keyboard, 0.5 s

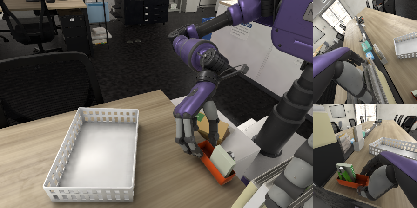R 206 544 426, 28 79 -55, -89 0 -45, 44, tips 26 44 217, 41 115 219, 11 115 219, -17 71 109, -37 70 99. L 250 216 148, 0 100 0, 83 0 56, 168, tips 26 19 216, 37 -182 218, 7 -183 219, -22 -184 213, -49 -181 180. Camera 589, 4 63 77, 100 -6 0

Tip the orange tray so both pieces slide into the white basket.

R> r44 x15 ring 0 2 -7 little -1 2 -7
